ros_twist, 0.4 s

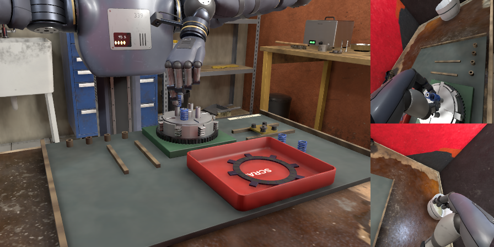R 461 -346 297, 0 0 -100, 92 -39 0, 96, tips 15 -12 123, 21 106 124, 4 106 125, -13 107 122, -28 104 102. L 434 23 103, 2 0 -100, -75 66 -1, 6, tips 15 -32 124, 16 -60 125, 6 -45 63, -10 -43 56, -22 -42 51. Camera 1061 -232 268, -87 38 -31, 40 92 2

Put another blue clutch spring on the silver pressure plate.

right_twist: {linear: {x: 0.000, y: 0.000, z: 0.000}, angular: {x: 0.00, y: 0.00, z: 0.00}}
right_gripper: {position: 0.096}
right_thumb: {thumb_x: 0.000, thumb_y: 0.000, thumb_z: 0.000}
right_index: {index_x: 0.000, index_y: 0.000, index_z: 0.000}
right_middle: {middle_x: 0.000, middle_y: 0.000, middle_z: 0.000}
right_ring: {ring_x: 0.000, ring_y: 0.000, ring_z: 0.000}
right_little: {little_x: 0.000, little_y: 0.000, little_z: 0.000}
left_twist: {linear: {x: -0.001, y: 0.001, z: -0.031}, angular: {x: 0.00, y: 0.00, z: 0.00}}
left_gripper: {position: 0.000}
left_thumb: {thumb_x: 0.000, thumb_y: 0.000, thumb_z: 0.000}
left_index: {index_x: 0.000, index_y: 0.000, index_z: 0.000}
left_middle: {middle_x: 0.000, middle_y: 0.000, middle_z: 0.000}
left_ring: {ring_x: 0.000, ring_y: 0.000, ring_z: 0.000}
left_little: {little_x: 0.000, little_y: 0.000, little_z: 0.000}
